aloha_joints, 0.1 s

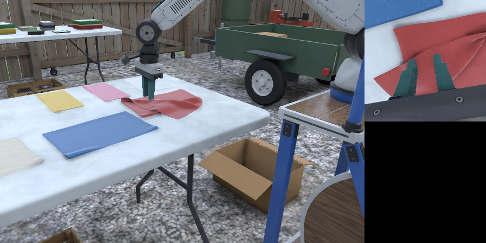R joints -45 49 82 -2 47 -43, 741 476 805, 5 1 -100, 100 0 5, 26. Camera -160 1045 1159, 71 -58 -40, -62 -78 2
[-0.793, 0.848, 1.423, -0.034, 0.827, -0.755, 0.23]

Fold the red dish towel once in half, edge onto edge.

[-0.817, 0.796, 1.528, -0.030, 0.794, -0.567, 0.23]
